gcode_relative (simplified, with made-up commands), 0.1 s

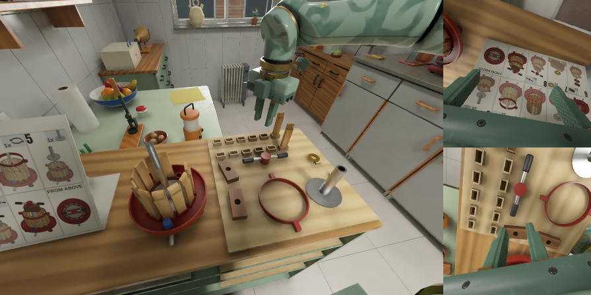R 513 -239 1063, 1 2 -100, -91 -42 -1, 28. L 382 356 1142, 17 0 -99, 0 100 0, 110. Base. Head -16 43. Camera 171 -22 1317, 70 -20 -69, -27 -96 0

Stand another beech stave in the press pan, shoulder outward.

T1 G91 G1 X8.5 Y-26.0 Z-2.7 A0.0 B0.1 C-6.5 S28.8
